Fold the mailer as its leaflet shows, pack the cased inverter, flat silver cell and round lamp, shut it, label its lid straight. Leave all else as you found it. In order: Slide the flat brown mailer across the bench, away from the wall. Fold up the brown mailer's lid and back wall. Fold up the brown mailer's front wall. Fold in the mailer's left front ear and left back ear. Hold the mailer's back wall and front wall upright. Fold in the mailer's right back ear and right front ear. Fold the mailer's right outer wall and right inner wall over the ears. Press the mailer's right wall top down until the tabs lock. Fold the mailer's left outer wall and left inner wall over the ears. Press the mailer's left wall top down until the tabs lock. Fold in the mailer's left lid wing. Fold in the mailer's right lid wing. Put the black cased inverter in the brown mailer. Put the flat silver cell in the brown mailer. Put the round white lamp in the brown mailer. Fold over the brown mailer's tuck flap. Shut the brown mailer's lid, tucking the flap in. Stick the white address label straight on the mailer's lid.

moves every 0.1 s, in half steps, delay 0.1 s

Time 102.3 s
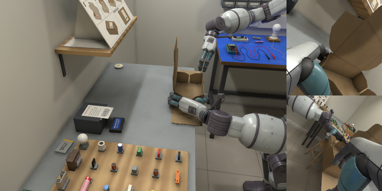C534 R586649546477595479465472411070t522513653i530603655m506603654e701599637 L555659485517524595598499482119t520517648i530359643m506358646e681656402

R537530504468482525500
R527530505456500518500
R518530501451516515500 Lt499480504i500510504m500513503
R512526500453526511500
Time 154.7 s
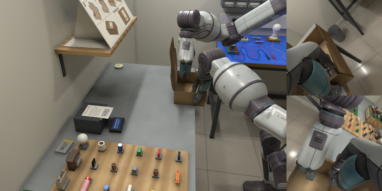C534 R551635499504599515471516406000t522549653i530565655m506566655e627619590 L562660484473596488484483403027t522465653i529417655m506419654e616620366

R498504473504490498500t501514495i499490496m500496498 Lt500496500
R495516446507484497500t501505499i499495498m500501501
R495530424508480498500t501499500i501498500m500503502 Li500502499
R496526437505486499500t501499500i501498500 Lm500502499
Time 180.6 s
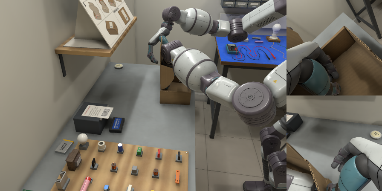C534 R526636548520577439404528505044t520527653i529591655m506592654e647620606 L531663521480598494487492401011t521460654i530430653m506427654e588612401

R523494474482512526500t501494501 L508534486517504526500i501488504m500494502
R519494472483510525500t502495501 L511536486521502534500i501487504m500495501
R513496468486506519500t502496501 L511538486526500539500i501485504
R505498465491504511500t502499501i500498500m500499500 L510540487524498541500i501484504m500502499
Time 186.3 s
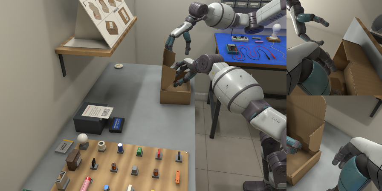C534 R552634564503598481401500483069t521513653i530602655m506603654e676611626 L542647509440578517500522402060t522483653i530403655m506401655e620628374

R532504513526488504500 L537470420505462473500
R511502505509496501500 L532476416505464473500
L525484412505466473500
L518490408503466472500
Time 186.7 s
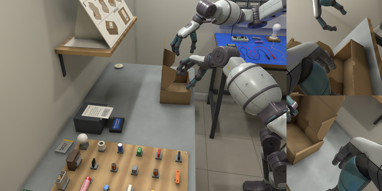C534 R559634568499600500404500473069t521513653i530602655m506603654e680606631 L550640493452587508528523407070t521488653i530397654m506397654e630630367

L514494403503468472500
L509498400505468473500
R501502498 L503500399503468472500
L495496401503468472500
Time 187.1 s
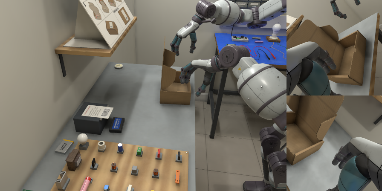C534 R558635568500600500404500473069t521513653i530602655m506603654e680606631 L554638473469595502552519417070t521488653i530397654m506397654e639626357

L489494402502468473500
L486494403500466472500
L484490404500466472500
L483490412502470473500e509472470
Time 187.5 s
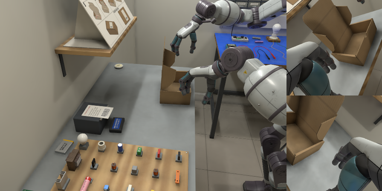C534 R558635568500600500404500473069t521513653i530602655m506603654e680606631 L553637450490600500575507434070t521488653i530397654m506397654e643617345

R500502500 L491494445500482484500
hold
L500502500498498499500
hold
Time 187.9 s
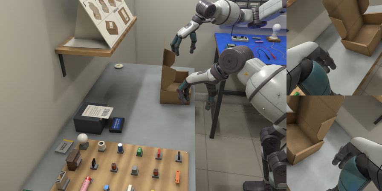C534 R558635568500600500404500473069t521513653i530602655m506603654e680606631 L552636441500600500582500443070t521488653i530397654m506397654e644615342

hold
hold
hold
R503500499
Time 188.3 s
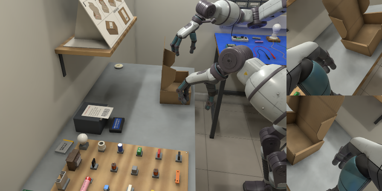C534 R558635568500600500404500473069t521513653i530602655m506603654e680606631 L552636441500600500582500443070t521488653i530397654m506397654e644615343

R503498499
R503498499
hold
hold
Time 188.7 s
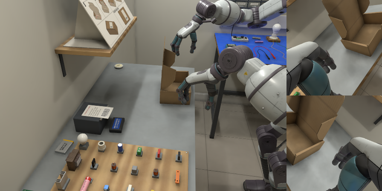C534 R559634568500600500404500473069t521513653i530602655m506603654e680606631 L552636441500600500582500443070t521488653i530397654m506397654e644615343

hold
B502502498
B505507495
B510513490
B515520485
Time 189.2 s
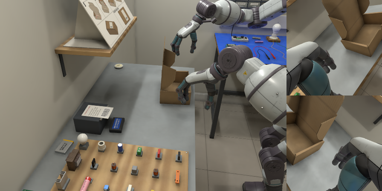C534 R559634568500600500403500474069t521513653i530602655m506603654e680606630 L551635441500600500582500443070t521488653i530397654m506397654e642615342

B520526481
B524531478
B526533476
B528535474
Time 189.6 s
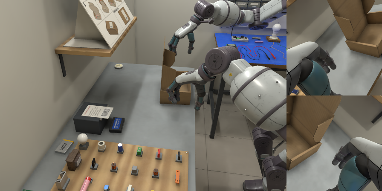C534 R554634566500600500402500479069t521513653i530602655m506603654e679606622 L540636440500600500579500439070t521488653i530397654m506397654e626615337

B528536473
B528536473
B527534474
B524530477
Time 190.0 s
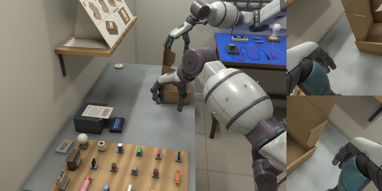C534 R547634565500600500401500486069t521513653i530602655m506603654e676606611 L523636440500600500574500433070t521488653i530397654m506397654e602615330

B521526480
B517521484
B512516488
B507509493
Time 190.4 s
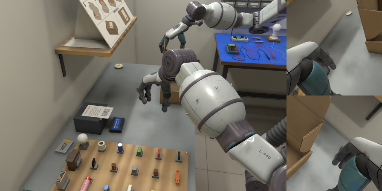C534 R541635564500600500400500493069t521513653i530602655m506603654e673606602 L509636441500600500570500428070t521488653i530397654m506397654e580615327

hold
hold
hold
hold
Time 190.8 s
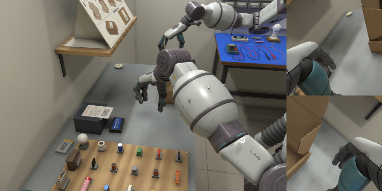C534 R540634564500600500400500493069t521513653i530602655m506603654e672606601 L508636441500600500569500428070t521488653i530397654m506397654e578615326

hold
hold
hold
hold
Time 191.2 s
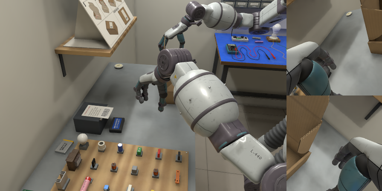C534 R540634564500600500400500493069t521513653i530602655m506603654e672606601 L508636441500600500569500428070t521488653i530397654m506397654e578615326

R499496506t501499500i500501500 L498494496500502500500
R494494510t501496500i500505500m500504500 L494492491500504500500t500503500i500496500m500497500
R482494515500498500500 L490494489500506500500t500507500i500493500m500493500
R466498517500494500500 L486500492500510500500t500510500i500490500m500490500
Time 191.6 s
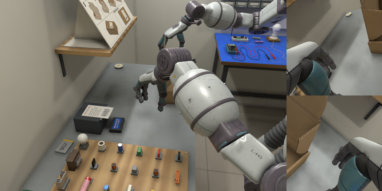C534 R540634565500600500400500493071t521512653i530604655m506604654e672606601 L508635440500600500568500427071t521488653i530396654m506396654e578614326

R436506524500490500500t500498500 L473508498500520500500t500511500i500489500m500489500
R407514530500488500500 L457516502500532500500t500511500i500489500m500489500
R391522530500486500500 L443524505503542499500t500508500m500492500
R386522529499486502500 L432530508503550499500
